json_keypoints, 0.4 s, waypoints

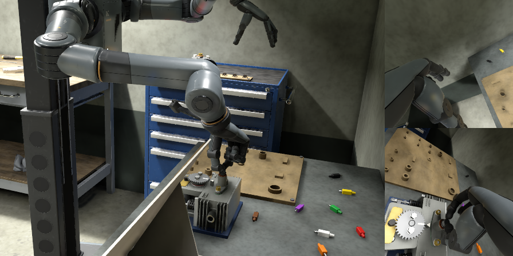R 535 -507 116, 1 -9 -100, 64 76 -6, 1, tips 17 33 108, 25 57 109, 6 45 63, -14 43 56. L 606 -12 362, 0 0 -100, -100 0 0, 96, tips 17 13 122, 29 -106 123, 6 -107 125, -18 -107 121. Base. Camera 523 -1417 522, -7 95 -32, 99 9 4
{"right": {"points": [533.8, -496.0, 235.6, 528.0, -515.1, 116.8, 541.8, -498.8, 115.4], "thumb": [16.9, 33.0, 108.2], "index": [24.8, 56.8, 109.0], "middle": [5.6, 44.7, 63.4], "ring": [-13.6, 42.8, 56.3]}, "left": {"points": [606.1, -12.1, 482.5, 548.0, -12.0, 362.5, 664.0, -12.1, 362.5], "thumb": [16.9, 12.6, 122.0], "index": [29.1, -106.0, 123.5], "middle": [5.6, -106.9, 124.6], "ring": [-18.0, -107.0, 121.0]}, "base": [0.0, 0.0, 0.000]}

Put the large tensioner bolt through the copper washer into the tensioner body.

{"right": {"points": [539.1, -500.8, 234.0, 523.6, -511.4, 115.0, 543.2, -507.6, 113.8], "thumb": [18.9, 42.0, 103.3], "index": [23.8, 50.9, 105.9], "middle": [5.6, 44.8, 63.4], "ring": [-13.4, 43.0, 56.3]}, "left": {"points": [606.1, -12.0, 483.0, 548.1, -12.0, 363.0, 664.1, -12.0, 362.9]}, "base": [0.0, 0.0, -0.001]}
